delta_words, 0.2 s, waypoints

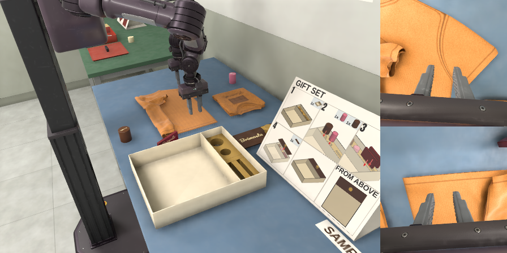R -37 630 1110, 0 100 0, -93 0 -38, 30. L -96 630 1404, 0 100 0, 92 0 38, 30. Base. Camera 706, -5 54 84, 100 9 0

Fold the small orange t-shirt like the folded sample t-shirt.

R right 11 down 1 away 5 tipaway 0 open 3 L right 12 down 1 away 8 open 3 B500500500
